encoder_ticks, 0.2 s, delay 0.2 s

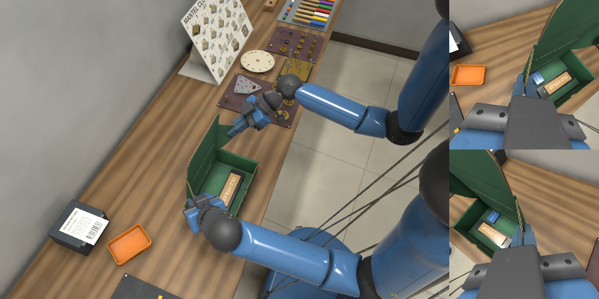R joints 3 -11 110 32 -62 -49, 498 -130 978, 59 44 -67, 63 -77 4, 6. L joints 6 -11 109 34 -64 -52, 499 142 978, 59 -45 -67, -64 -77 -4, 6. Torso joints 817. Base. Camera 270 501 1806, 22 -54 -81, -92 -38 1
2079,1923,3296,2414,1337,1494,6,2112,1928,3290,2440,1318,1461,6,817,0,0,2048

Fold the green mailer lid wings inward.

1950,1836,3319,2210,1579,1787,0,1988,1835,3320,2260,1568,1731,0,817,0,0,2048
